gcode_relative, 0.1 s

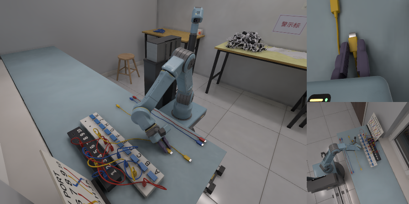R 270 -475 14, 80 2 -60, 2 -100 0, 15. Base. Camera 478 -782 555, -55 58 -60, 72 70 2

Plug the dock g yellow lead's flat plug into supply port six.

G91 G1 X0.0 Y0.0 Z0.0 A0.0 B0.0 C0.0 S0.0
